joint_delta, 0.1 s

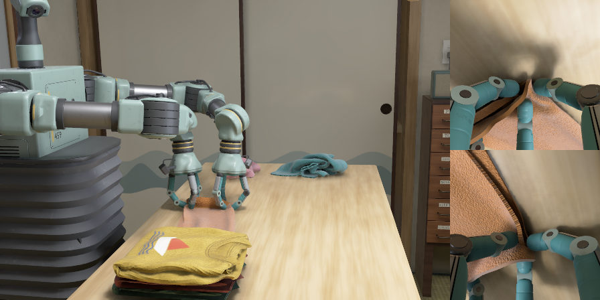R joints 86 -12 -100 90 -132 107 121, 390 133 836, 9 -12 -99, -60 78 -15, 11, tips 0 -17 141, 10 6 139, -10 5 140. L joints 84 35 -95 97 -117 92 35, 496 146 834, -7 -13 -99, 100 3 -7, 17, tips 0 19 144, 14 -8 143, -12 -7 142. Torso joints 327. Base. Camera 779 -1281 1290, -19 96 -20, 98 19 -3

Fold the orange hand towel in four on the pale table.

R502496493498496502501489t500508498i491495496m509495496 L494499503495506496497514t500504503i506496503m492495504 B500500500
